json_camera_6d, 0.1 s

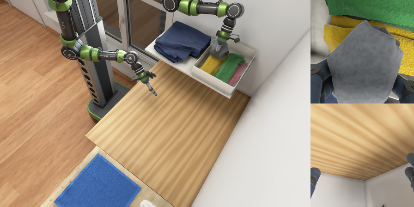R -7 -121 1283, 55 38 75, -10 -85 52, 125, tips 0 -72 145, 12 71 147, -12 71 147. L 376 -324 1167, 6 34 94, -50 83 -27, 21, tips 0 20 146, 12 -19 147, -12 -17 147. Base. Camera 1241, 5 -52 -85
{"right": {"position": [-0.007, -0.121, 1.283], "rotation": [-0.832, 0.358, 0.424, -0.104, -0.851, 0.515], "gripper": 0.125, "thumb": [0.000, -0.072, 0.145], "index": [0.012, 0.071, 0.147], "middle": [-0.012, 0.071, 0.147]}, "left": {"position": [0.376, -0.324, 1.167], "rotation": [0.864, 0.451, -0.223, -0.499, 0.825, -0.266], "gripper": 0.021, "thumb": [0.000, 0.020, 0.146], "index": [0.012, -0.019, 0.147], "middle": [-0.012, -0.017, 0.147]}, "base": [0.000, 0.000, 0.000]}

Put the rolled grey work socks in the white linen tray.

{"right": {"position": [-0.007, -0.121, 1.283], "rotation": [-0.832, 0.358, 0.424, -0.104, -0.851, 0.514], "gripper": 0.125, "thumb": [0.000, -0.071, 0.145], "index": [0.012, 0.071, 0.146], "middle": [-0.012, 0.071, 0.147]}, "left": {"position": [0.370, -0.309, 1.171], "rotation": [0.864, 0.450, -0.225, -0.499, 0.825, -0.266], "gripper": 0.020, "thumb": [0.000, 0.019, 0.146], "index": [0.012, -0.018, 0.146], "middle": [-0.012, -0.017, 0.147]}, "base": [0.000, 0.000, 0.000]}
